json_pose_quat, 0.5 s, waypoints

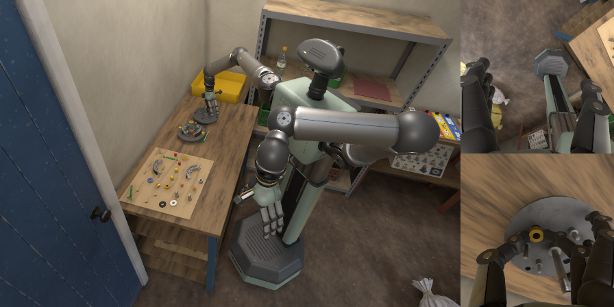R 78 -812 57, 0 5 -100, 0 100 5, 16, tips 0 -19 144, 23 78 145, 0 15 146, -23 79 144. L 493 265 497, 0 0 -100, 0 -100 0, 126, tips 0 76 145, 23 -74 147, 0 -74 147, -23 -74 147. Base. Camera 821 558 1135, -41 -59 -70, -86 51 8
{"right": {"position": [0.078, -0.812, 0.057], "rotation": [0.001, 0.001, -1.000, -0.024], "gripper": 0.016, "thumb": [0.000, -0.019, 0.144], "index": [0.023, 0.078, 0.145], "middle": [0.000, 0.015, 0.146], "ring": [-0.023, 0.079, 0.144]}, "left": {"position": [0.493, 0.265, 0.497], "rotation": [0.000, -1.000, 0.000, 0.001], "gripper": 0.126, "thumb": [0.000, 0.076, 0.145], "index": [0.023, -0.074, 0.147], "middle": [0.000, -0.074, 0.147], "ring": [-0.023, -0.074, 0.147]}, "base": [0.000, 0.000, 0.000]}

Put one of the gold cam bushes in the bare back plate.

{"right": {"position": [0.077, -0.812, 0.053], "gripper": 0.001, "thumb": [0.000, -0.010, 0.141], "index": [0.023, 0.079, 0.145], "middle": [0.000, 0.002, 0.140], "ring": [-0.023, 0.079, 0.145]}}
